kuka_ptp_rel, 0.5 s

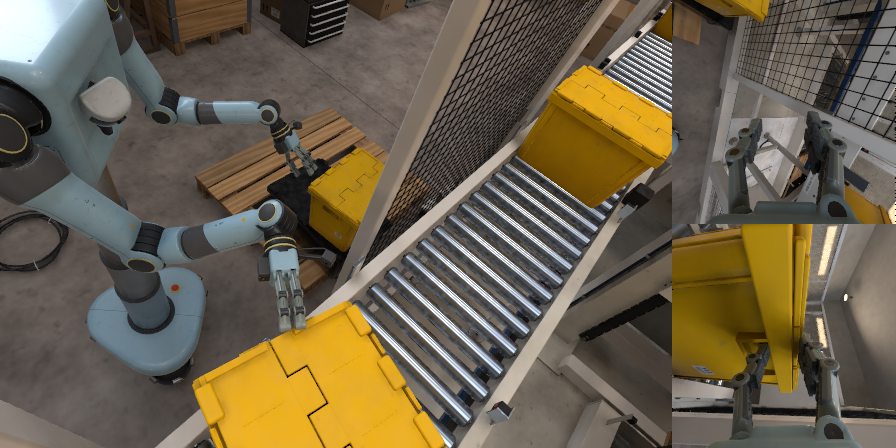R joints 31 1 95 -81 -83 144, 542 -472 1401, 19 -98 -5, 2 -5 100, 38. L joints 13 7 87 30 -63 -118, 584 208 1077, 60 -34 -73, 67 -28 69, 56. Torso joints 734. Camera 489 -727 2077, 16 58 -80, 98 -1 19

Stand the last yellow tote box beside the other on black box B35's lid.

R: PTP_REL {A1 2.69, A2 -2.93, A3 -4.73, A4 -3.22, A5 0.37, A6 2.03}
R: GRIP(0.0)
L: PTP_REL {A1 -0.02, A2 0.11, A3 -0.01, A4 0.14, A5 0.04, A6 -0.01}
